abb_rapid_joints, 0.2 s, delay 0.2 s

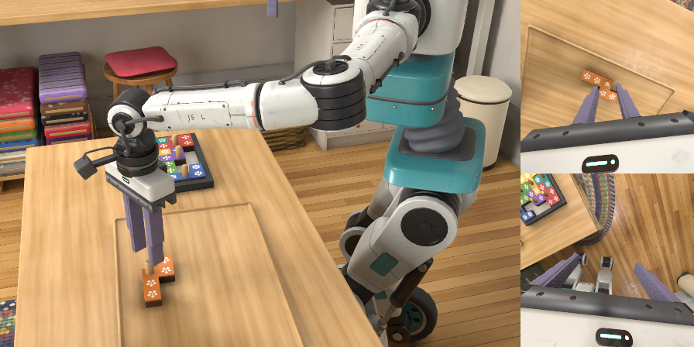R joints 118 33 -89 112 -63 96 -100, 358 -105 291, 0 0 -100, 0 -100 0, 128. L joints 89 88 -98 82 91 -81 56, 375 602 72, 0 0 -100, 89 -46 0, 40. Torso joints 338. Base. Camera -88 1368 767, 27 -80 -53, -95 -32 0
T_ROB_R: MoveAbsJ [117.5,33.3,-88.9,111.7,-62.5,96.1,-99.9], vmax, fine, tool0;
T_ROB_R: g_MoveTo 128.0;
T_ROB_L: MoveAbsJ [89.1,87.8,-98.4,81.6,91.4,-80.6,56.2], vmax, fine, tool0;
T_ROB_L: g_MoveTo 39.6;
Set_torso [337.8];
Set_base [0.0,0.0,0.0];

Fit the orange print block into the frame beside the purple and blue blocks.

T_ROB_L: MoveAbsJ [86.3,87.0,-99.8,80.7,92.0,-76.5,56.1], vmax, fine, tool0;
T_ROB_L: g_MoveTo 27.6;
Set_base [-0.1,-0.1,0.0];
